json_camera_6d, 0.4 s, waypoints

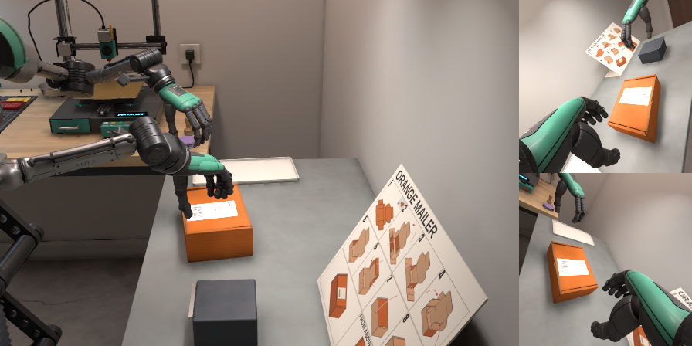R -113 55 1141, 10 84 54, 57 -49 66, 59, tips 15 9 124, 21 84 126, 4 84 125, -13 85 121, -27 87 109. L -178 -84 1453, 14 93 33, -81 -8 59, 60, tips 15 -10 125, 21 -84 125, 4 -84 125, -13 -85 121, -28 -87 109. Base. Camera 1571, -1 -91 -41
{"right": {"position": [-0.113, 0.055, 1.141], "rotation": [-0.816, -0.240, 0.525, 0.569, -0.492, 0.659], "gripper": 0.059, "thumb": [0.015, 0.009, 0.124], "index": [0.021, 0.084, 0.126], "middle": [0.004, 0.084, 0.125], "ring": [-0.013, 0.085, 0.121], "little": [-0.027, 0.087, 0.109]}, "left": {"position": [-0.178, -0.084, 1.453], "rotation": [-0.575, 0.348, -0.741, -0.806, -0.082, 0.587], "gripper": 0.060, "thumb": [0.015, -0.010, 0.125], "index": [0.021, -0.084, 0.125], "middle": [0.004, -0.084, 0.125], "ring": [-0.013, -0.085, 0.121], "little": [-0.028, -0.087, 0.109]}, "base": [0.000, 0.000, 0.000]}

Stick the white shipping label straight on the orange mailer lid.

{"done": true}
